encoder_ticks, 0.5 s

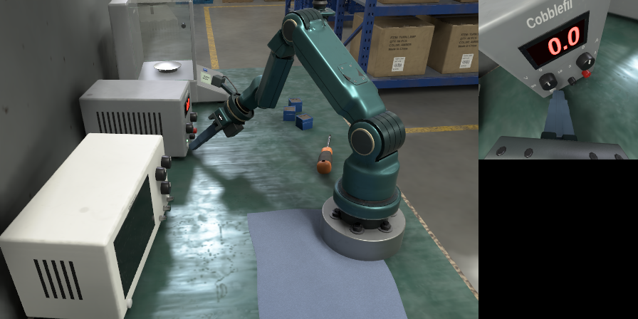R joints 58 46 111 -58 -30 -129, 302 -335 29, 67 -27 -69, -60 -75 -29, 0. Camera 279 599 523, -8 -86 -50, -100 10 -1
2707,2574,3307,1384,1705,582,0

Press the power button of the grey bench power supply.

2724,2527,3376,1423,1693,536,0
